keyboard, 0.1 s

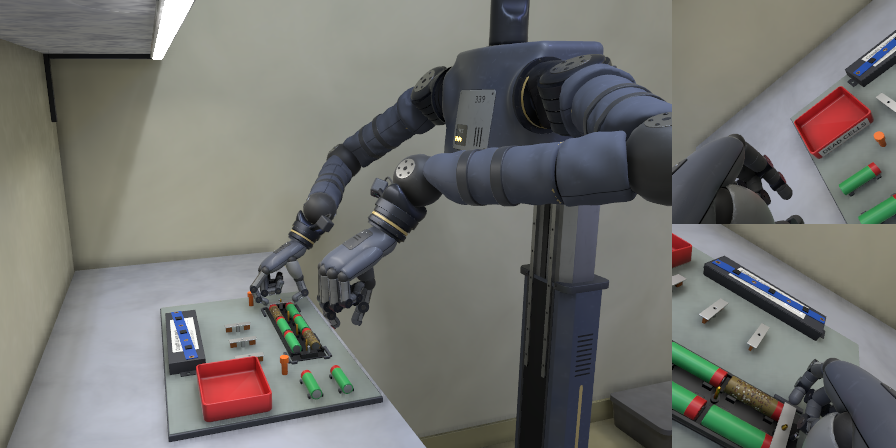R -122 448 1147, 5 98 -17, -95 0 -30, 31, tips 15 15 109, 16 79 109, 7 43 74, -10 40 66, -22 39 60. L 10 323 773, 0 100 0, 95 0 31, 7, tips 15 -31 124, 16 -62 125, 6 -43 74, -10 -40 66, -21 -39 60. Base. Camera 477, 0 23 97, 100 1 0

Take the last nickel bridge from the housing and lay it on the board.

R> x5 thumb 0 2 0 index 0 -3 1
